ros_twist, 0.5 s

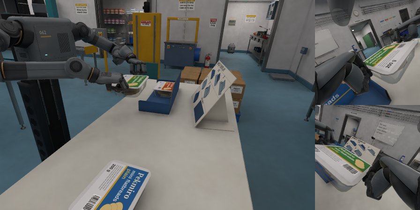R 623 -89 183, 20 43 -88, 81 44 39, 0, tips 24 44 81, 23 47 124, 6 44 75, -13 41 67. L 579 130 186, 35 -36 -86, -86 23 -45, 0, tips 24 -43 81, 23 -47 124, 6 -44 75, -13 -40 67. Base. Camera 1088 -730 476, -37 83 -42, 91 42 3

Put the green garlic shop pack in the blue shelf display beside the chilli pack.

right_twist: {linear: {x: -0.060, y: 0.171, z: -0.048}, angular: {x: 0.00, y: 0.00, z: -0.04}}
right_gripper: {position: 0.000}
right_thumb: {thumb_x: 0.000, thumb_y: 0.000, thumb_z: 0.000}
right_index: {index_x: 0.000, index_y: 0.000, index_z: 0.000}
right_middle: {middle_x: 0.000, middle_y: 0.000, middle_z: 0.000}
right_ring: {ring_x: 0.000, ring_y: 0.000, ring_z: 0.000}
left_twist: {linear: {x: -0.052, y: 0.174, z: -0.051}, angular: {x: 0.02, y: 0.00, z: -0.04}}
left_gripper: {position: 0.000}
left_thumb: {thumb_x: 0.000, thumb_y: 0.000, thumb_z: 0.000}
left_index: {index_x: 0.000, index_y: -0.002, index_z: 0.001}
left_middle: {middle_x: 0.000, middle_y: 0.000, middle_z: 0.000}
left_ring: {ring_x: 0.000, ring_y: 0.000, ring_z: 0.000}
cmd_vel: {linear: {x: 0.000, y: 0.000}, angular: {z: 0.000}}
